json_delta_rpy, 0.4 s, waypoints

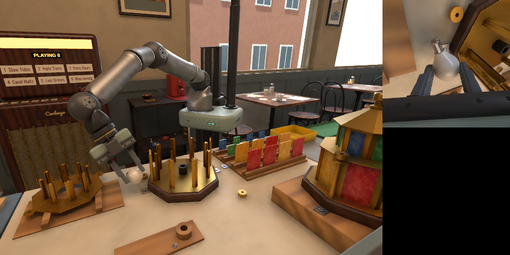R 696 102 60, -17 48 -86, -81 43 40, 42. Base. Camera 1059 485 362, -84 -45 -32, -47 89 -2

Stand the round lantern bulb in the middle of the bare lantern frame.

{"arm": {"position": {"x": -38.8, "y": -62.3, "z": 2.8}, "rotation": {"roll": 0.3, "pitch": 0.3, "yaw": -26.1}, "grip": 0.36}, "base": {"forward": -0.1, "left": 0.0, "turn_left": 0.0}}
